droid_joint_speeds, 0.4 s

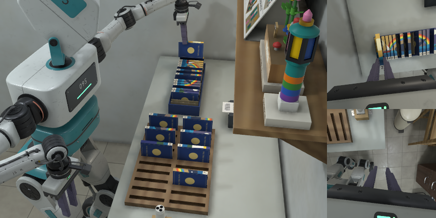R joints 96 93 -82 139 100 -99 47, 269 -350 181, 0 0 -100, 0 -100 0, 32. L joints 106 94 -86 53 80 -100 -30, 277 768 205, 10 2 -99, 21 -98 0, 14. Torso joints 322. Base. Camera 841 -971 1191, -29 73 -62, 93 36 -1

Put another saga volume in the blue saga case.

[0.00, 0.00, 0.00, 0.00, 0.00, 0.00, 0.00, 0.75, -0.18, 0.09, -0.21, 0.09, 0.25, 0.30, 0.04, 1.00, 0.000, 0.000, 0.000, 0.000]
